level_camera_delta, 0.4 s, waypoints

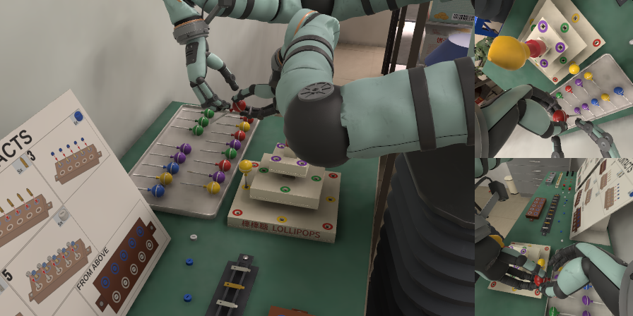R -9 406 850, 68 73 8, -40 46 -80, 32, tips 12 17 105, 20 62 105, 6 62 105. L 18 426 852, -86 40 32, -49 -83 -26, 19, tips 13 -22 105, 20 -54 105, 6 -53 105. Base. Camera 1398, 1 54 84, 100 -2 0

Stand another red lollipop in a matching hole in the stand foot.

R497502517505514502501t500499500i500500500m500500500 L514501505499500485485t501487497i499506498m500507498 B500500500
